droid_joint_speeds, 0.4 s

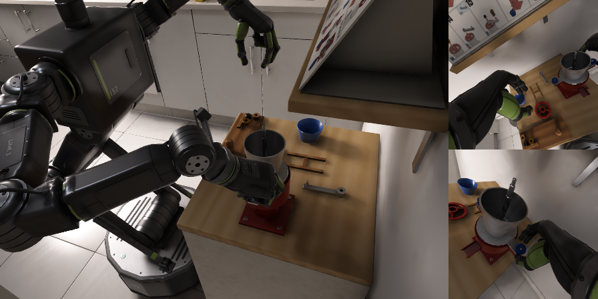R joints 82 54 -77 96 -95 59 -162, 547 -199 170, -8 15 -98, 90 44 0, 33, tips 15 24 124, 24 72 125, 6 73 125, -10 40 65, -21 39 59. L joints 119 40 -91 114 83 -79 81, 462 84 323, 0 -17 -98, -100 -1 1, 35, tips 15 -21 124, 24 -72 125, 6 -72 125, -10 -40 66, -21 -39 59. Torso joints 341. Base. Camera 687 -588 686, -34 66 -68, 92 37 -10

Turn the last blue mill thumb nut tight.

[-0.02, -0.01, 0.03, -0.05, 0.11, -0.01, -0.19, 0.62, 0.000, -0.002, 0.001, 0.000, 0.002, 0.003, 0.000, 0.002, 0.003, 0.000, 0.000, 0.000, -0.002, 0.000, 0.000, 0.00, 0.00, 0.00, 0.00, 0.00, 0.00, 0.00, 0.63, 0.000, 0.000, 0.000, 0.000, 0.000, 0.000, 0.000, 0.000, 0.000, 0.000, 0.000, 0.000, 0.000, 0.000, 0.000, 0.000, 0.000, 0.000, 0.000]
